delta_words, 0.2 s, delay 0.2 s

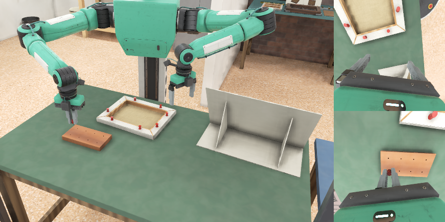R -381 704 1011, -1 100 0, 99 1 -16, 12. L 86 635 1109, 0 100 0, 77 0 64, 110. Base. Camera 784, 2 54 84, 100 -3 0

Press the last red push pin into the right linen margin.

R right 51 up 4 away 82 ccw 9 close 12 L down 1 B500500500
